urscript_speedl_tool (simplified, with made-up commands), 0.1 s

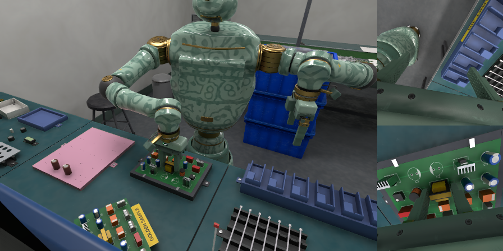R -56 541 588, 0 100 0, -90 0 44, 41. L 346 404 605, 0 100 1, -21 1 -98, 110. Base. Camera 574, 1 54 84, 100 -2 0

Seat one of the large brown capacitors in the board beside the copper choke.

right: speedl(in_tool([-0.004, 0.001, -0.053, 0.00, 0.00, 0.00]), a=5)
right: rq_move(160)
left: speedl(in_tool([0.000, 0.000, 0.000, 0.00, 0.00, 0.00]), a=5)
left: rq_move(0)
set_base([0.000, 0.000, 0.00])
